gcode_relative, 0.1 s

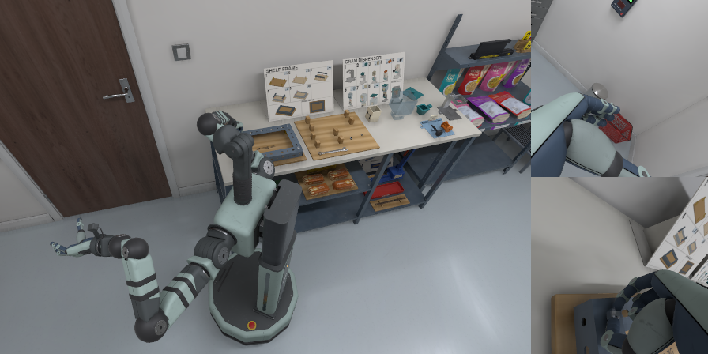R 340 -503 885, 0 0 -100, -16 -99 0, 3, tips 13 27 90, 17 48 92, 6 38 58, -8 35 53. L 463 396 1181, 93 -38 -5, -34 -88 34, 81, tips 13 10 103, 18 -89 104, 3 -89 105, -11 -90 102. Base. Camera -263 628 2081, 22 -60 -77, -92 -39 4

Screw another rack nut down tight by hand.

T1 G91 G1 X0.0 Y0.0 Z0.0 A0.0 B0.0 C0.0 S0.0
